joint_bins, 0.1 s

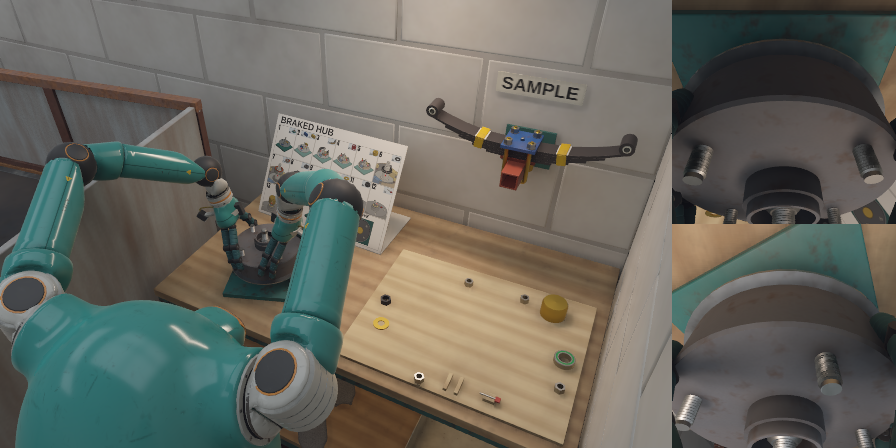R joints 117 20 -122 63 -37 48 54, 553 48 89, 8 23 -97, -98 21 -3, 126, tips 0 -76 144, 12 64 149, -12 79 144. L joints 108 52 -115 80 -51 50 41, 556 157 91, 7 -27 -96, 99 16 3, 126, tips 0 79 143, 12 -67 149, -12 -81 143. Torso joints 486. Base. Camera -402 -486 1010, 74 30 -61, 35 -94 -4

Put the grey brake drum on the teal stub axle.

126 127 128 125 128 128 127 234 128 128 128 128 128 128 128 128 128 126 127 128 127 128 127 127 244 128 128 128 128 128 128 128 128 128 128 128 128 128
